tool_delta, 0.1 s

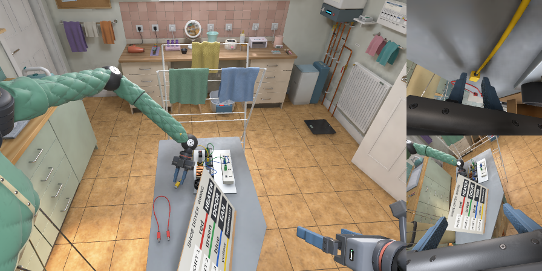R 262 478 260, -32 64 70, 94 31 14, 110. L -124 967 812, -27 71 -66, 93 0 -38, 30. Base. Camera 1837, 0 63 78, 100 -1 0

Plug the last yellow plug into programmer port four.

R500500500 L500500499501500501470 B500500500
